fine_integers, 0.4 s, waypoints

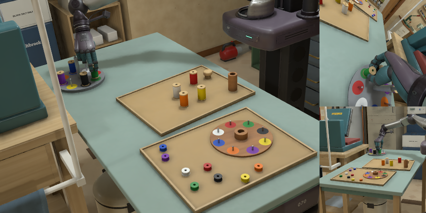R 624 -273 846, 0 0 -100, 31 95 0, 21, tips 15 30 124, 24 66 125, 5 66 125, -10 42 56, -22 42 51. Base. Camera 1058 1156 1501, -38 -77 -51, -87 49 -10
62438,-27302,84604,-4910,-31013,-51,2095,1491,2982,12391,2359,6557,12494,546,6597,12467,-983,4225,5596,-2202,4201,5104,0,0,0

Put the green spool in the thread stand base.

62452,-27302,83789,-4902,-31019,-43,589,1553,4381,11992,2307,5788,12248,545,5946,12253,-992,4244,5583,-2168,4203,5093,-3,15,-1
